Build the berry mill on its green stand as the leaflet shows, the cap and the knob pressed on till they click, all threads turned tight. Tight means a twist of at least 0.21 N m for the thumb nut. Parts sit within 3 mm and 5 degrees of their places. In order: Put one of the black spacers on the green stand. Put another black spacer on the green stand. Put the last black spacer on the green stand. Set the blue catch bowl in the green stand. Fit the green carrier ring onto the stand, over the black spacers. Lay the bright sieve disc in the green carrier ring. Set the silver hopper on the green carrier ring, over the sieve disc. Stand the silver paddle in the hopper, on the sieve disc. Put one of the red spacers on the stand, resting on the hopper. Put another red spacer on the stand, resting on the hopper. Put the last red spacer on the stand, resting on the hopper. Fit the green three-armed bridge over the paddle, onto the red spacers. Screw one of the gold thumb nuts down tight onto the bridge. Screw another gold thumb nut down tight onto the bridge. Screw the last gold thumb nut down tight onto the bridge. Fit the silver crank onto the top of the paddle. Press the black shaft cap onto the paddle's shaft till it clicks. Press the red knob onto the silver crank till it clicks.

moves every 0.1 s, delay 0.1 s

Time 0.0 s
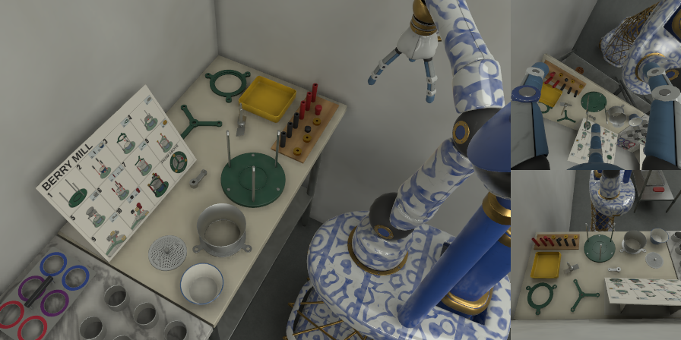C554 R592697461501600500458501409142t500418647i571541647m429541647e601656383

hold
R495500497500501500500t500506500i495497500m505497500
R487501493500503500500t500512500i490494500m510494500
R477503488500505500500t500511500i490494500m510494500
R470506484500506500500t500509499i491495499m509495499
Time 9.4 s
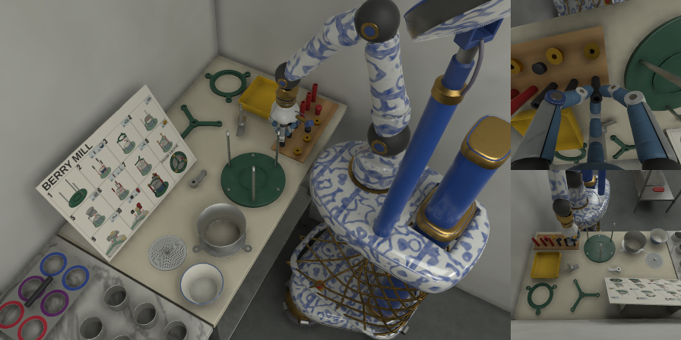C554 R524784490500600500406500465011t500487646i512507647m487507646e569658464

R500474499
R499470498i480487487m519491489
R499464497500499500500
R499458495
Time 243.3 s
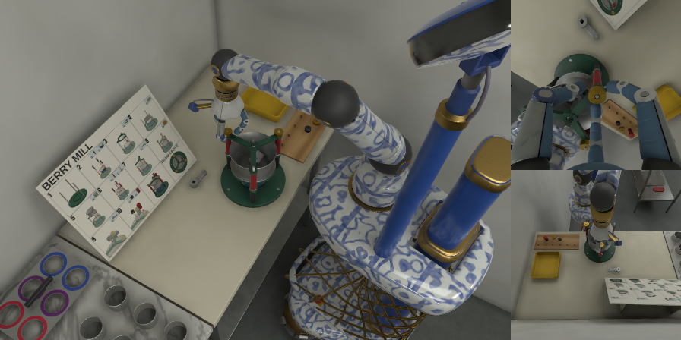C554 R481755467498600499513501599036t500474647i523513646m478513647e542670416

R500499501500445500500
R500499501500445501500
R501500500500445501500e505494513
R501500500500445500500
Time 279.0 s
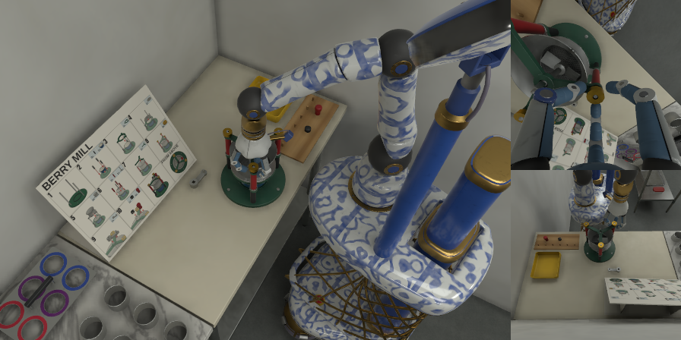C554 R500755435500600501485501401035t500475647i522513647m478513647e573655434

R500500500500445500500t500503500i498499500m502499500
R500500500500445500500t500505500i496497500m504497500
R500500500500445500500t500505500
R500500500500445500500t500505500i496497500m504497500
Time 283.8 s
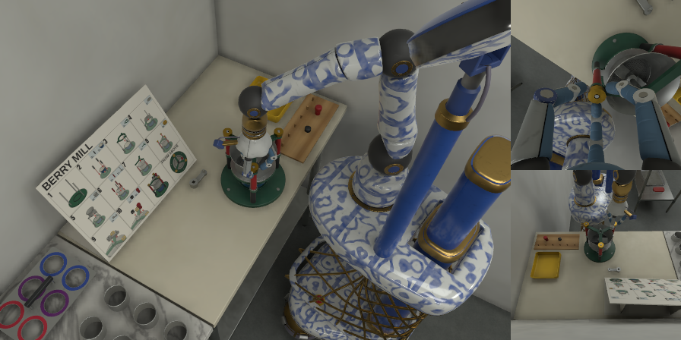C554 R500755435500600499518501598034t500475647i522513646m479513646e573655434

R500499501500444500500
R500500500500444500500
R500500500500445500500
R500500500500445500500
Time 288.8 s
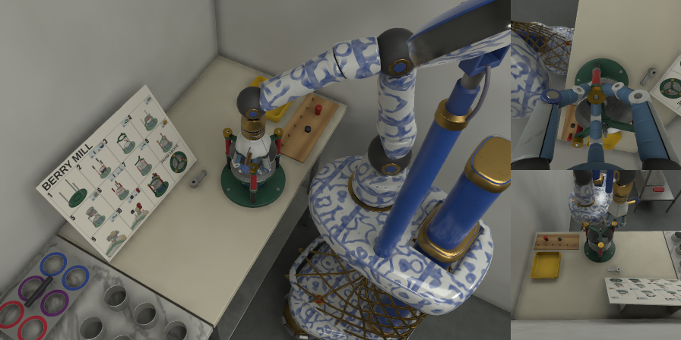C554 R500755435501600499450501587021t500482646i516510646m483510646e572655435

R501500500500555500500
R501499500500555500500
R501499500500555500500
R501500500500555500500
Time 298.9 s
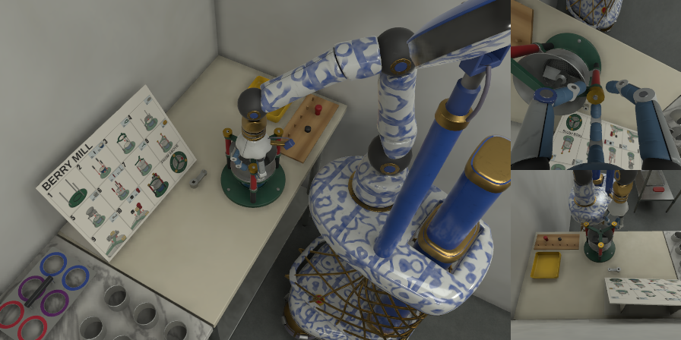C554 R500756435501600501458501409035t500474647i523513647m478513646e572655435

R500500500500445500500
R500499500500445500500
R500500500500445500500t500504500i497498500m502499501
R500500500500445500500t500506500i495497500m504498501
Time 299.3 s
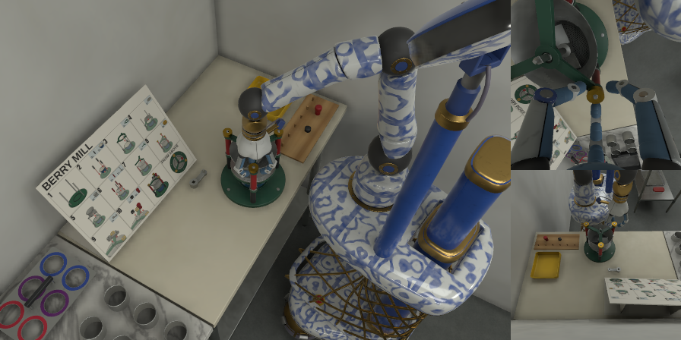C554 R500756435500600501547501412032t500477647i521512647m479513647e573655436

R500500500500444500500t500506500i495497500m504497500
R500500500500445500500t500506500i495497500m505496500
R500500500500449500500t500501499i495497499m505497499
R500500500500467500500t500501499i499500499m505497499
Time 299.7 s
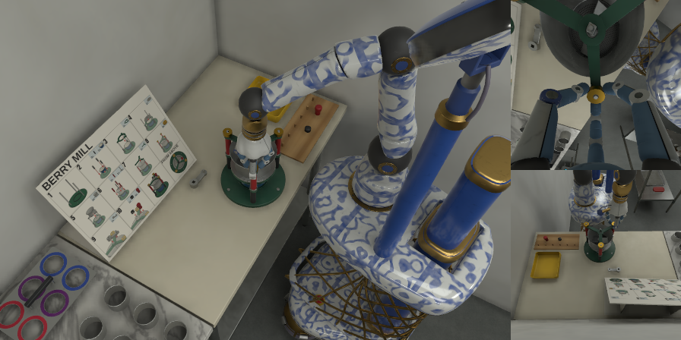C554 R499756435499600500595501468024t500480647i517510647m482509647e573655436

Rt500506497i495497497m506498497
R501499500500498500500t500511496i489493494m511496494
Ri489492495m511497495
Ri489492495m512497495
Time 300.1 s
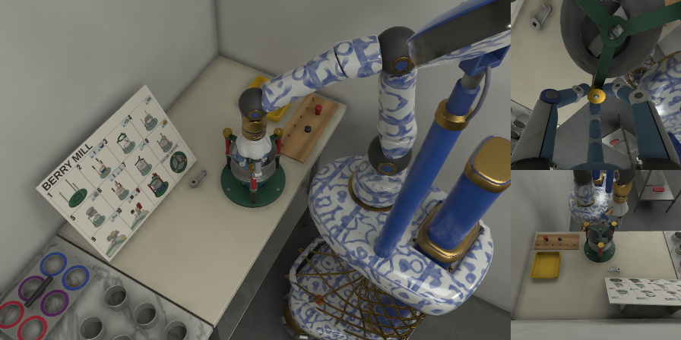C554 R499756435499600500596501473021t500482647i517510647m483508646e573655436

R501499500500504500500t500511496i487491494m513496494
R501499500500523500500t500512495i486490492m515495493
R501499500500543500500
R501499501500554500500i485491492m514495493
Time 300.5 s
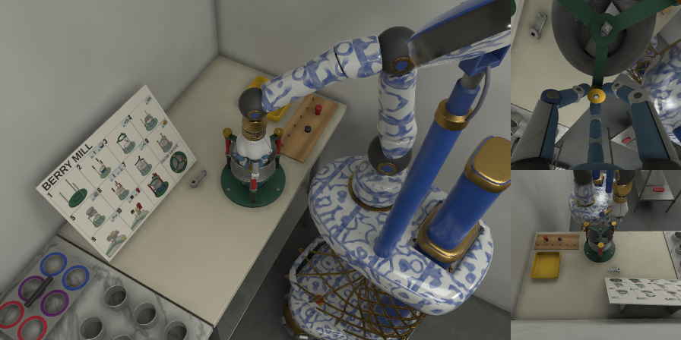C554 R499756435499600501577501436021t500482647i517509647m484508646e573655436

R501499501500556500500
R502499500500556500500
R502499500500556500500
R502500500500556499500
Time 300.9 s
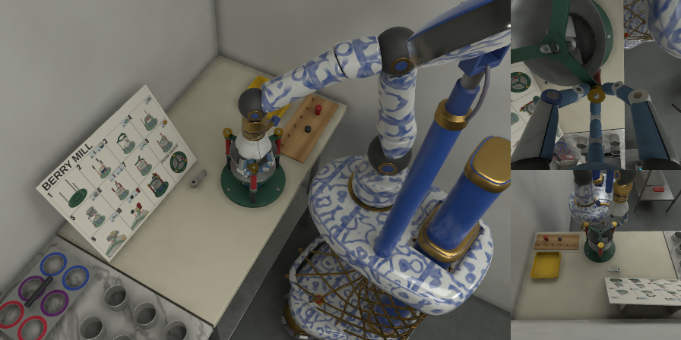C554 R499756435500600501506501400021t500482647i517509647m484508646e573655436

R502500500500557499500
R502500499500557500500
R502499499500556500500
R502499499499556500500
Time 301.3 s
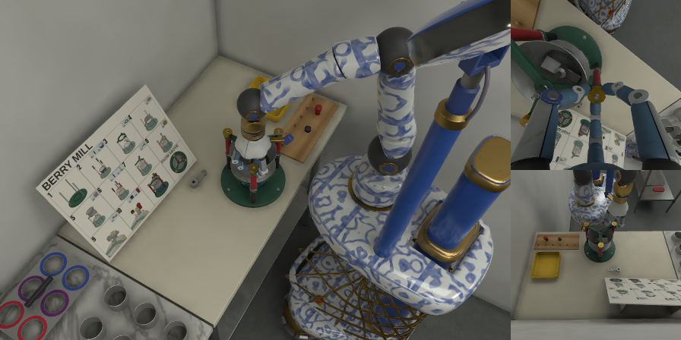C554 R500756436501600501431502427021t500482647i517510647m484509646e572655436

R501499499499556500500
R501499498500556500500
R501499498500556500500
R501499498500556500500i486489492m515495493
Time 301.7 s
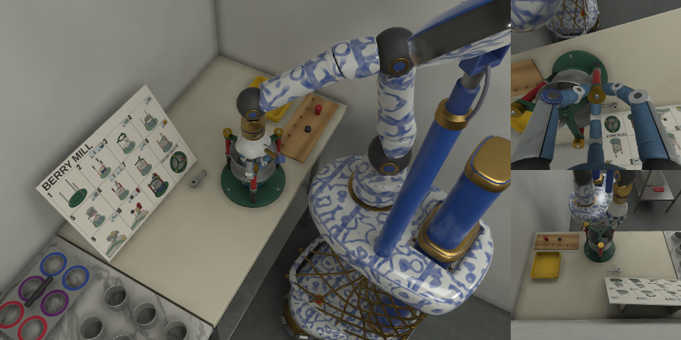C554 R500756436502600500400502490021t500482647i517509647m485512647e572655435

R501499498500556500500
R501499498500556500500i485491492m511486493
R501499499500557500500m507482493
R500499499500557500500m504481494
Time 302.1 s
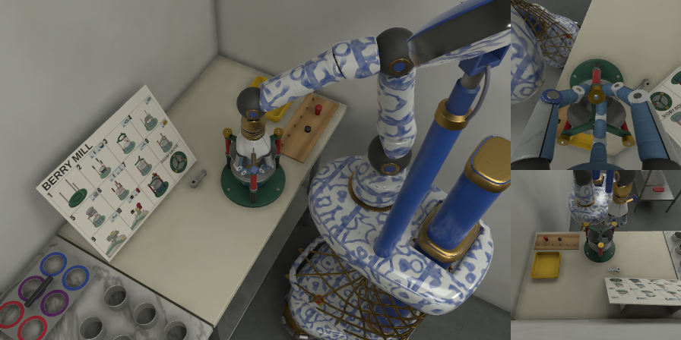C554 R500756435501600499432501573021t500482647i516510647m490515646e572655435

R501499499500557500500
R501499499500557500500
R501500499500556500500
R501500498500556500500m504481494
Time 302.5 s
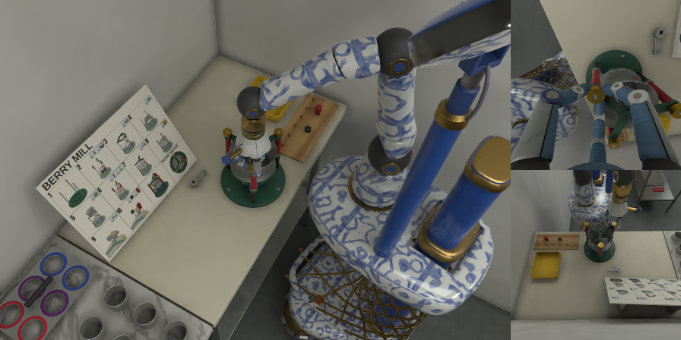C554 R500756435501600499496501600021t500481647i516509647m489514645e572655435

R501499498500557501500
R500499499500557500500t501513494i484495492m502480494
R501499498500557500500t501513494i485500494m502479494
R500499499500557500500t501513494i482503493m505481493
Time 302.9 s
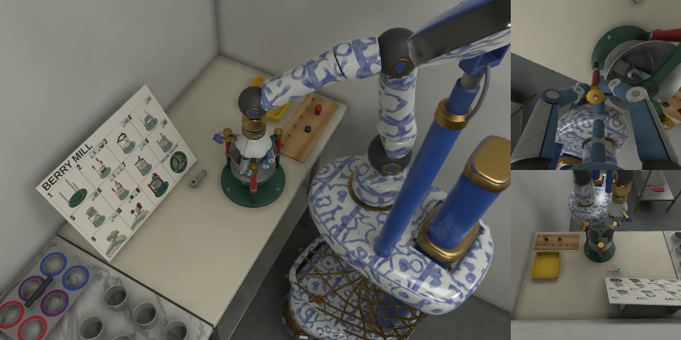C554 R500756435500600499570501571021t500482647i519501646m487513646e572655435

R500499500500554500500t501509496i486500495m508489495
R501500500500534500500t500499500i497501499m503501499
R502500501501511500500t500496502i501502501m502505501
R502500501501483500500t500496501i501504501m500504500
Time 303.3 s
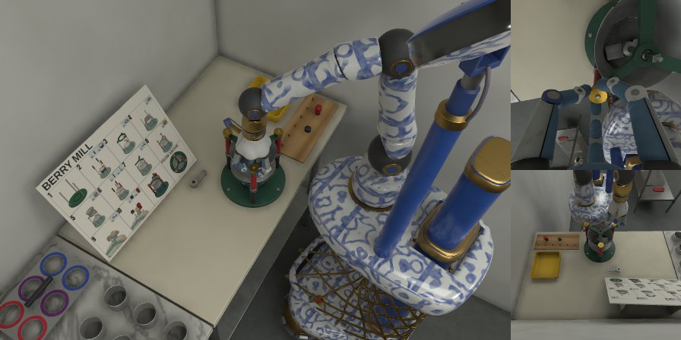C554 R499756435499600500595501533023t500482647i521499645m484510647e573655434

R502500501500461500500t500496500i502505501m500504500
R501500500500451500500t500496499i502504500m499504499
R500500500500449500500t500494500i503506500m495503500
R500500500500449500500i501507500m495501500
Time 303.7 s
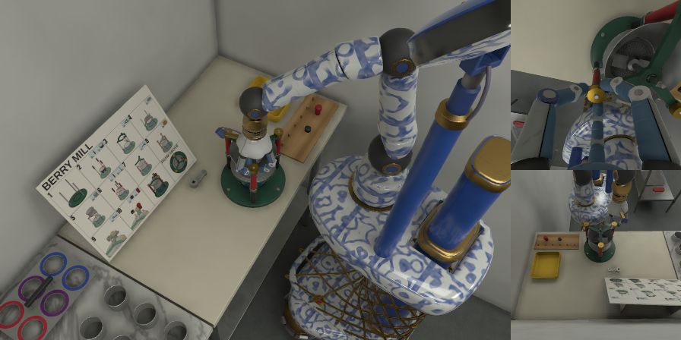C554 R500756435499600499558501582030t500477646i522504646m483514646e573655435

R500500500500449500500i500507501m495499501
R500500500500449500500
R500500500500449500500t500503500i497502501m501497501
R500500501500449500500t500506500i495499500m504497500
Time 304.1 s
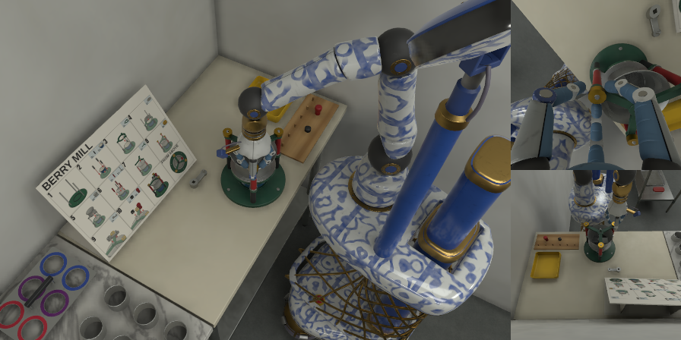C554 R500756435500600499486501599034t500475647i522511647m479513647e572655435

R500500501500449500500i494498500m504497500
R500499500500449500500t500506500i495497500m505497500
R500499500500453500500t500505500i497499500m501500500
R499500500500470500500t500505500i499499499
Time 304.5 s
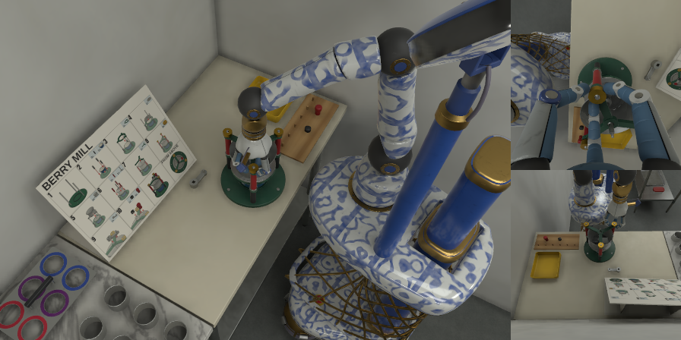C554 R500756435501600499424501565026t500482647i518512648m478506648e572655435

R499500500500488500500
Rt500504498i492492496m513503497
Rt500507496i486490493m518500494
R498500500500504500500t500511494i481489490m524497490
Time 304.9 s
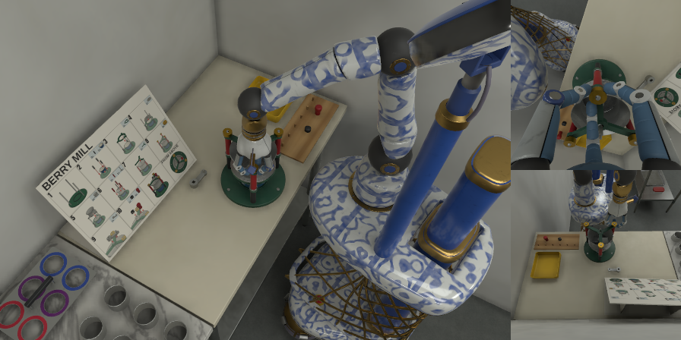C554 R500756435502600499418502557021t500485646i518510647m481502646e572655435

R498499500500522500500t500514493i478488488m524497490
R498499501500541501500t500513493i478488488
R499499501500550501500i476491488m521497491
R498499500500553500500i475495488m519494490
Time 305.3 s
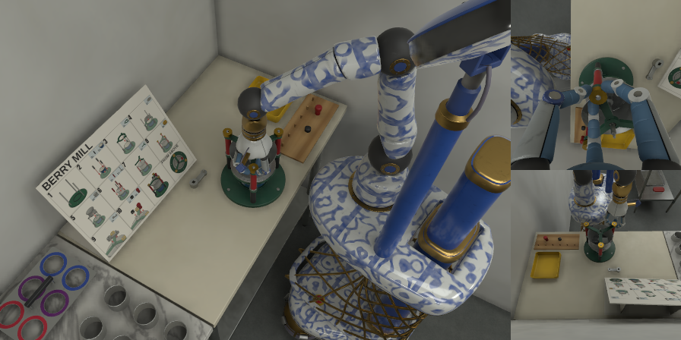C554 R500756435501600499453501588020t500485646i521505647m484508646e572655435

R497499501500554500500i472498487m517490490
R497499501500554501500i471500487m514485490
R499499502500554500500i473503488m515481489
R500499502500554500500i474507489m513476488
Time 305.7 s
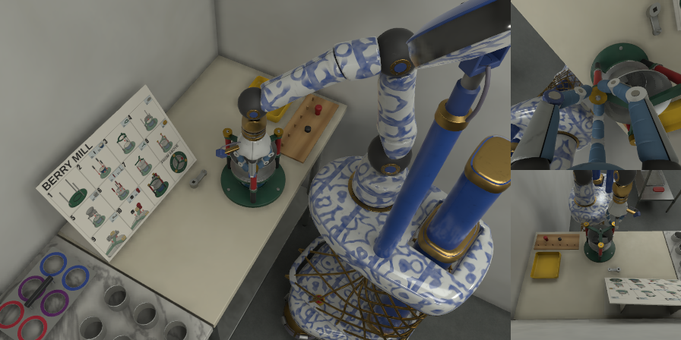C554 R500756434500600498527502596020t500485646i519499645m486515646e572655435

R500500502501554500500t501513493i473509490m513473487
R501499504501551500500t501511494m514480488
R504498505500533500500t500510495i480500491m520501492
R507498504500514500500i484499492m512505497
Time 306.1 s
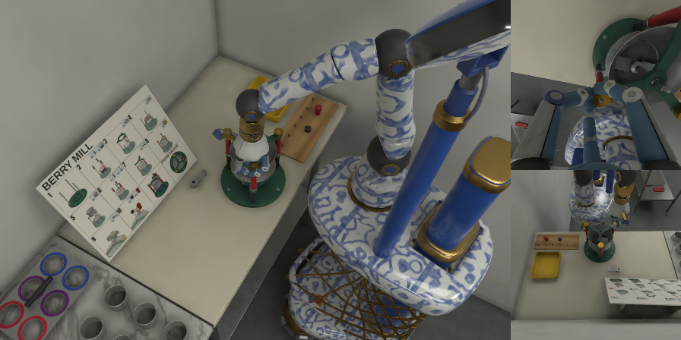C554 R498756434499600499580502560008t500490643i512495643m490492639e572655435

Rt500503499i490503496m506507500
Rt500493501i501510501m496513504
Rt500486503i509515504m488518507
Rt500486503i511517504m488519507
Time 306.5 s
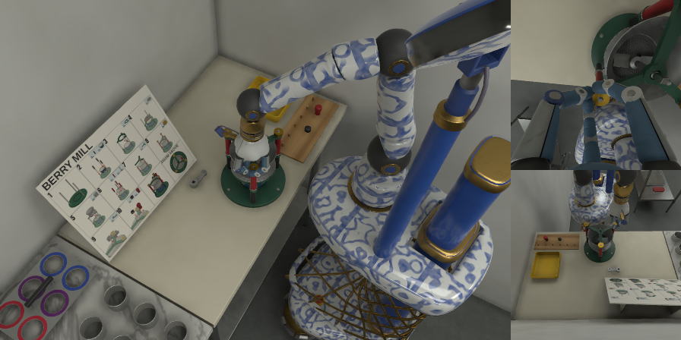C554 R498756434499600499581502559017t500483645i517495643m484498643e572655435

Ri510520504m489516504
Ri506514501m496510501
Rt500499500i501507501m500503500
Ri498503501
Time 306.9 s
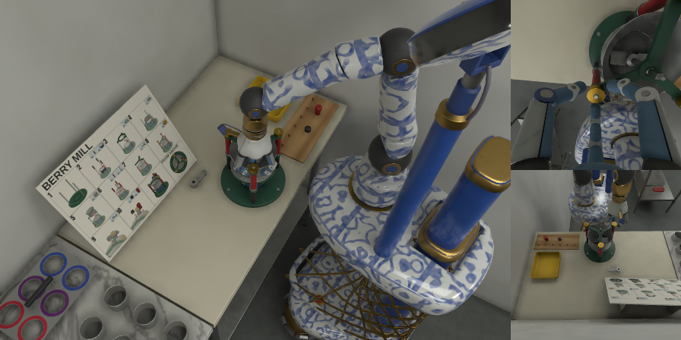C554 R500756435499600499581501559039t500474647i526515646m476514647e573655435

Ri497499501
Ri497498500m501499500
hold
Ri499498500
hold
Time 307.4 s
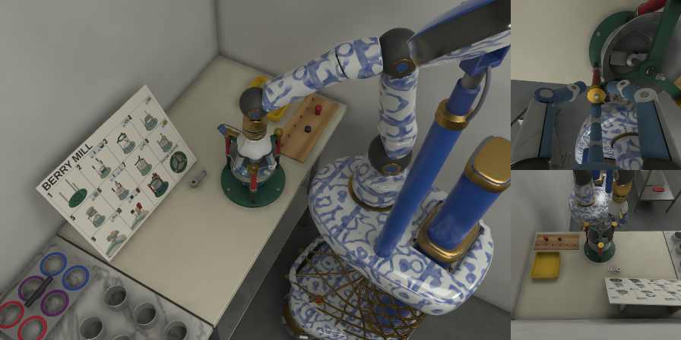C554 R500756435499600499581501558035t500474647i522513647m478513647e573655435

hold
R500501500
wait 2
R497492501t500497500i502501500m498501500
R492483502500498500500
R480483507500496500500t500498500
R469491511500494500500
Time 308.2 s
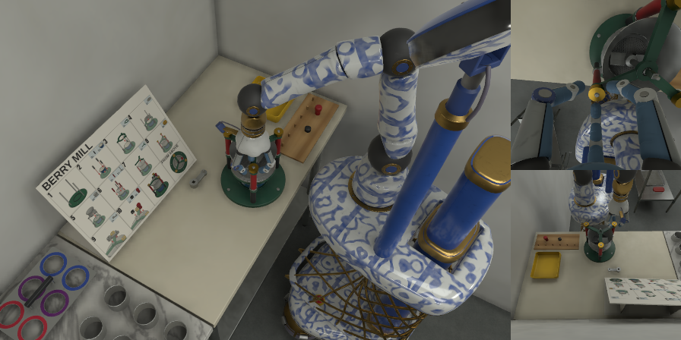C554 R497751436499600500580501560039t500472647i524514647m476514647e571656435

R460506514500493500500
R458518515500492500500
R457524516500492500500
R457526516501492500500
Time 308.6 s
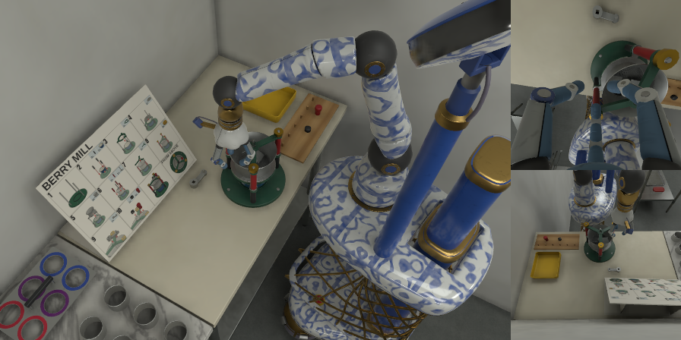C554 R478757443501600499572500569040t500472647i524514647m476514647e553662438

R459530515501493501500
R462534514500493501500
R467538512500494501500
R471541510501495502500
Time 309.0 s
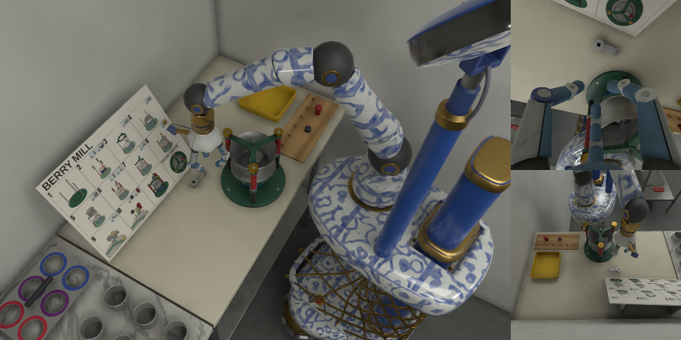C554 R464769448502600499566500575040t500472647i524514647m476514647e535673442

R478542508501496502500
R483540506500496501500
R489533504
R494524502
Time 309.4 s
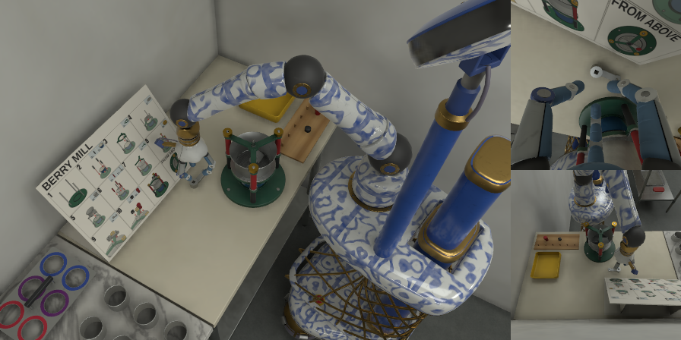C554 R455786452501600499561500579040t500472647i524514647m476514647e525684445

R498513501
hold
hold
R500499500500499501500
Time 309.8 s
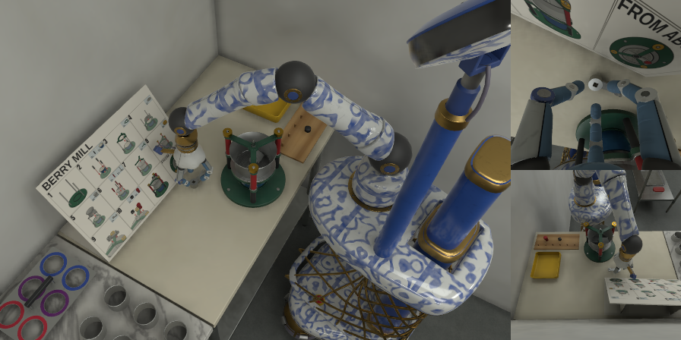C554 R454791452501600500561500579040t500472647i524514647m476514647e523685445

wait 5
R500499500
hold
hold
hold
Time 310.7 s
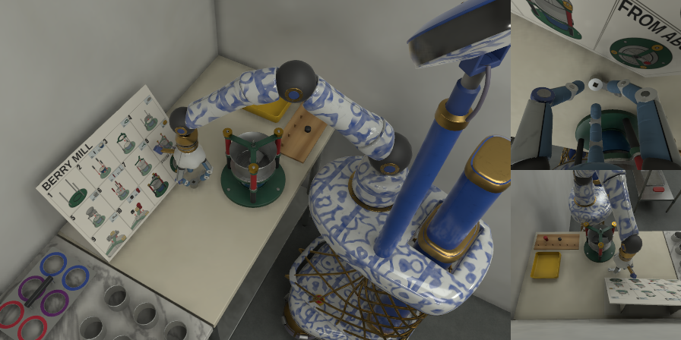C554 R454791452500600500560500580040t500472647i524514647m476514647e524685445

R500508500501502500500
R499516500501503500500
R499519500
R499517500
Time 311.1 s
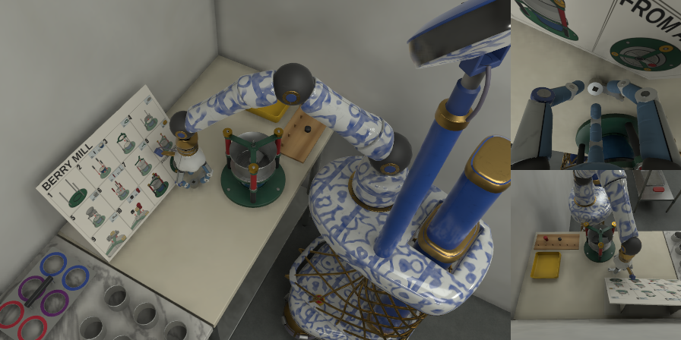C554 R454796452500600500562500578040t500472647i524514647m476514647e521688445

R500510500
hold
hold
Rt500504500i497499500m503498500
Rt500506500i496497500m504497500
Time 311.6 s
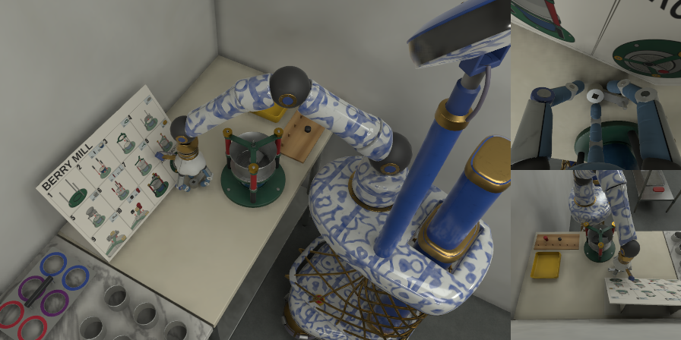C554 R454799452500600500562500578040t500472647i524514647m476514647e521689445

Rt500506500i496497500m504497500
Rt500506500i496497500m505497500
Rt500506500i495498500m505498500
Rt500506500i495498500m505498500
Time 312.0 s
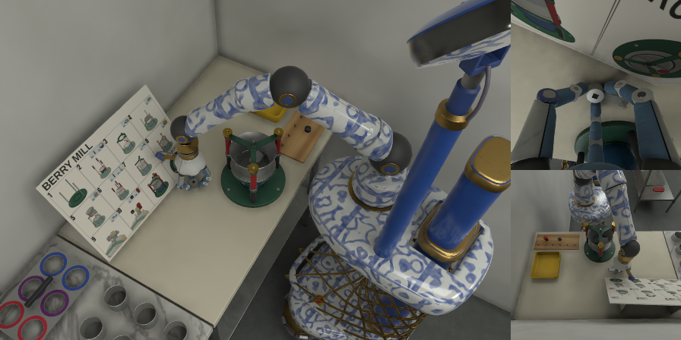C554 R454799452500600500562500578027t500480647i520511647m481511647e521689445

Rt500506500i495498500m505497500
Rt500503498i496498498m504497498
Rt500509495i489493494m512493494
Rt500515492i482489489m519489489
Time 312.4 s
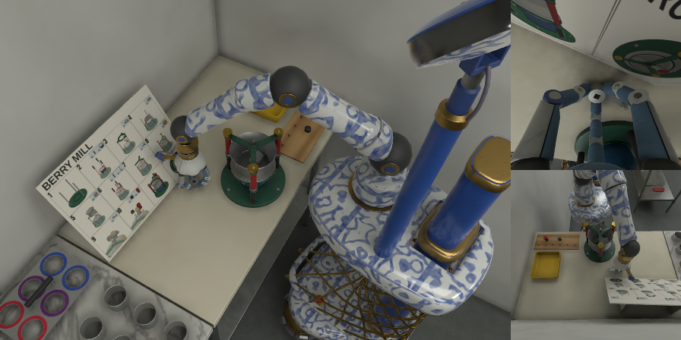C554 R454798452500600500562500578022t500482647i517510647m483510647e521689445

Rt500517491i480488488m521488487
Rt500516492
hold
hold
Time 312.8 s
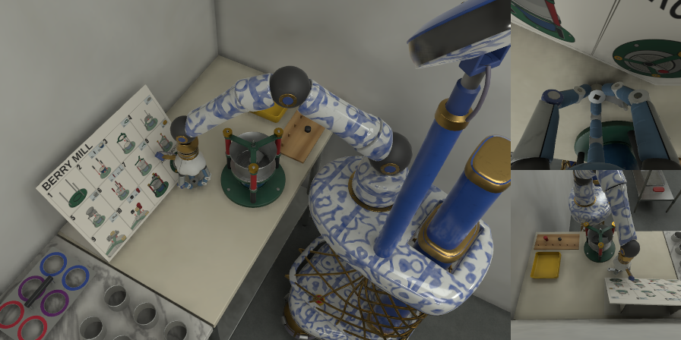C554 R454799452500600500562500578019t500484646i516509646m484509646e521689445

R502489500
R503476500
R506464501
R508455501
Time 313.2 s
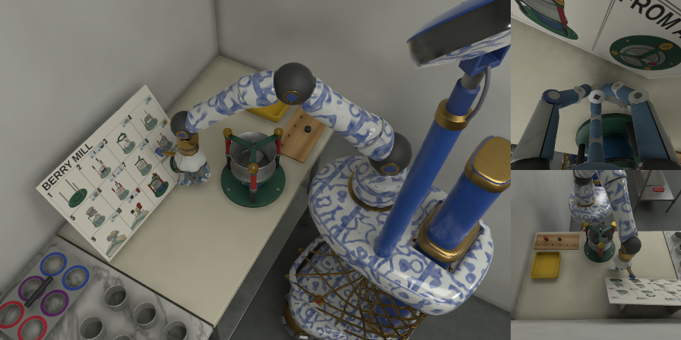C554 R455790452500600500562500578019t500484646i516509646m484509646e525684444

R509449501
R510447501500499499500
R511446501e523479502
R511446501
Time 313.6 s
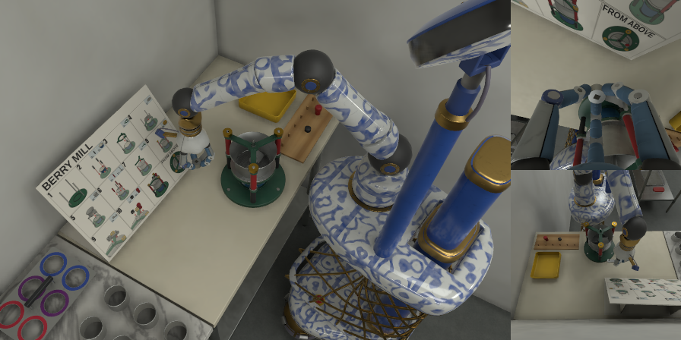C554 R459768452500600501561500579019t500484646i516509646m485509646e535674443

R512445502500499499500
R514447501
R526455502500499499500
R538466505500498499500
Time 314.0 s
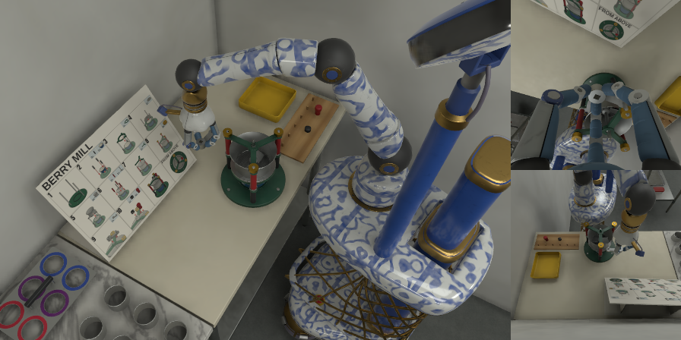C554 R466746453500600501560500580019t500484646i516509646m485509646e546666442

R548480506500497499500
R552493506500497499500
R552499506500497499500
R548499505
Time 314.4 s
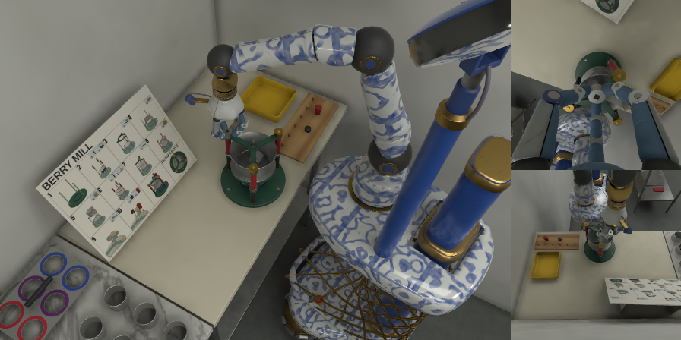C554 R490741455499600501557500582019t500484646i516509646m485509646e565657440

R538500504500498499500
R528500503500498499500
R515500502
hold
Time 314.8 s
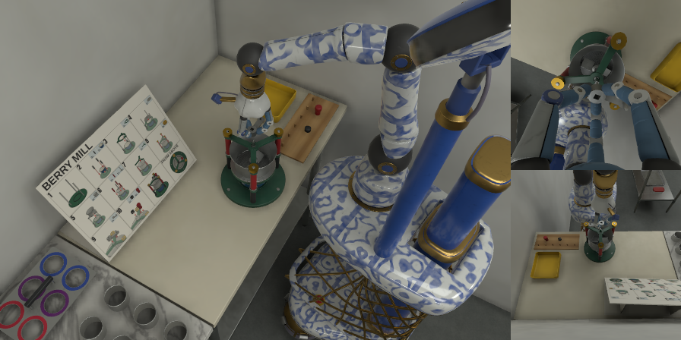C554 R500741456499600501555500584019t500484646i516509646m485509646e576655437

hold
R500500500500500499500
R500501500
R499506501
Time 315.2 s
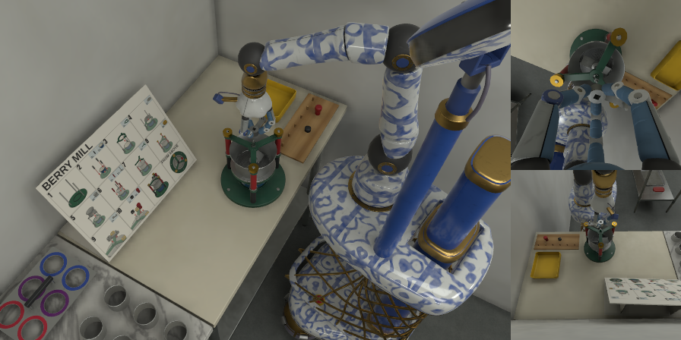C554 R500741456500600501555499584019t500484646i516509646m485509646e576655437

R499511501
R500511500500500499500
R500509500
R500508500
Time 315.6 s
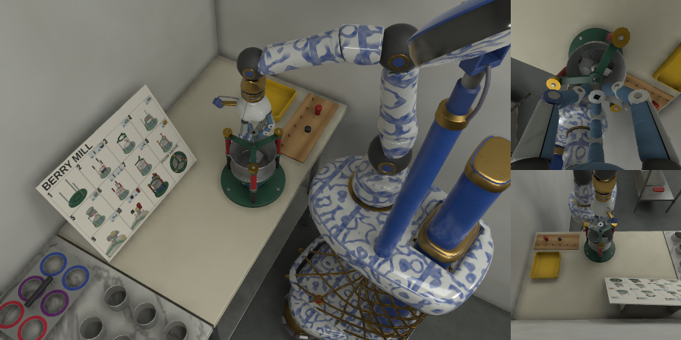C554 R499745456501600501555499584019t500484646i516509646m485509646e574655438

R500508500
R500508500
R500507500
R500507500
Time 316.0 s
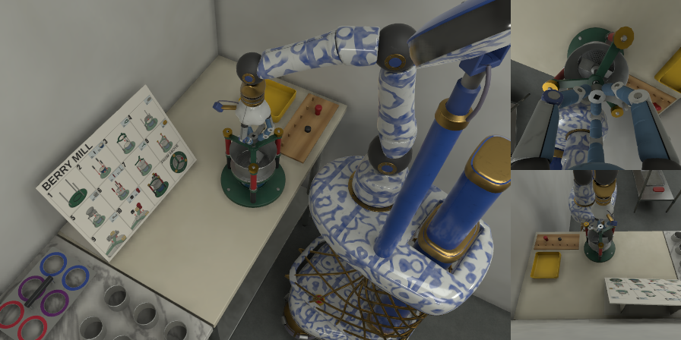C554 R499749456502600501555499584019t500484646i516509646m485509646e572655438

R500506500
R500504500
hold
hold
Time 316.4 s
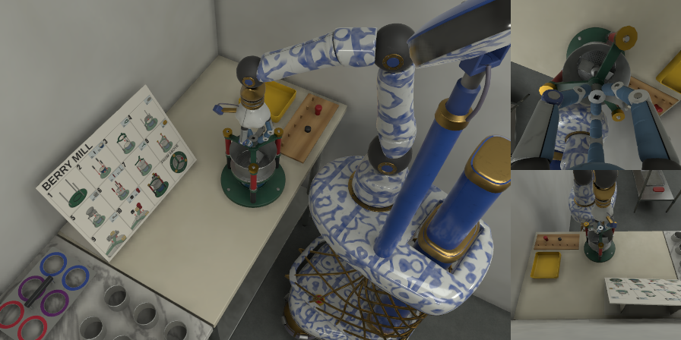C554 R499751456501600501555499584019t500484646i516509646m485509646e572655439

hold
R501503500
R501507500
R500508500
R500507500
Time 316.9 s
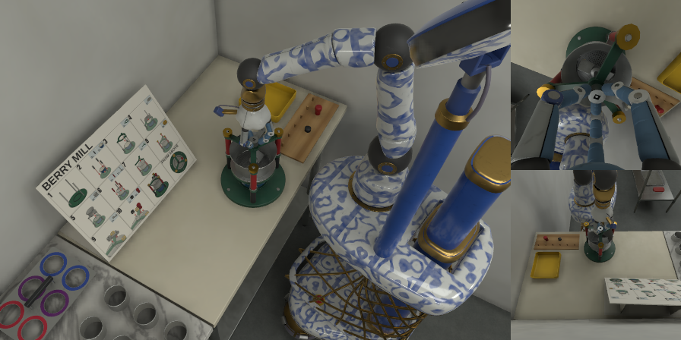C554 R500753456501600501555499584019t500484646i516509646m485509646e571656439

R500505500
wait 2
Rt500511495i485491492m515491491
Rt500504499i495497498m506497498
Rt500499500i501500500m499500500
Rt500499500i501501500m499501500
Rt500498500i501501500m499501500
Rt500498500i502501500m499501500
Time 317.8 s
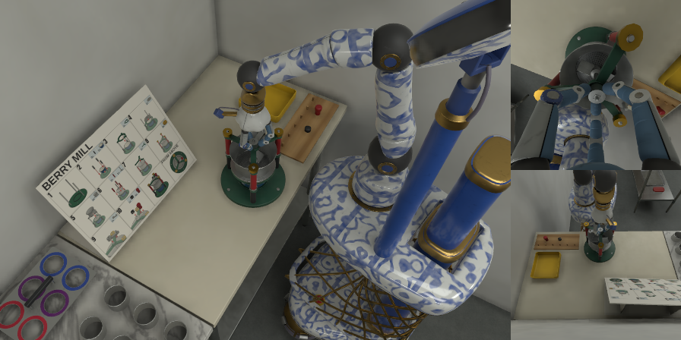C554 R500755456501600501555499584024t500481647i518511647m482511647e570656439

Rt500494500i505503500m496502500
Rt500492500i506504500m494503500
Ri504502500
hold
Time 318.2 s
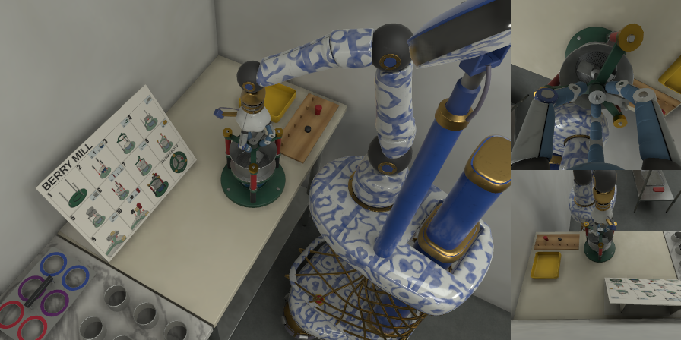C554 R500755456501600501555499584037t500474647i523514647m478513647e570656439

hold
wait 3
R503491503t500501500i499499500m501499500
R507482507
R514478515
